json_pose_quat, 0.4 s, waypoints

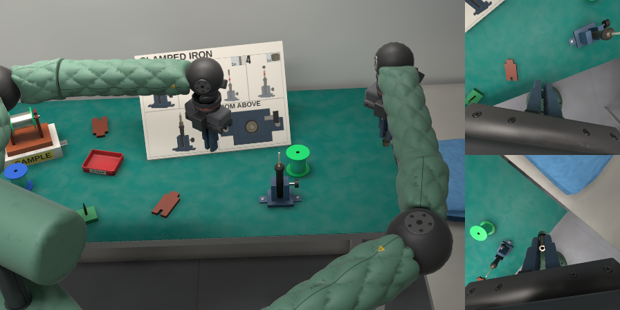R 1003 -175 1056, 0 0 -100, -8 -100 0, 9. L 775 189 1019, -1 0 -100, -2 -100 0, 6. Base. Camera -296 -757 2228, 58 48 -66, 59 -80 -6
{"right": {"position": [1.003, -0.175, 1.056], "rotation": [0.001, 0.999, -0.039, 0.000], "gripper": 0.009}, "left": {"position": [0.775, 0.189, 1.019], "rotation": [0.002, -1.000, 0.010, 0.003], "gripper": 0.006}, "base": [0.000, 0.000, 0.000]}

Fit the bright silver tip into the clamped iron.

{"right": {"position": [1.003, -0.175, 1.057], "rotation": [0.000, 0.999, -0.039, 0.000], "gripper": 0.000}, "left": {"position": [0.855, 0.099, 1.031], "rotation": [0.001, -0.997, 0.081, 0.000], "gripper": 0.000}}
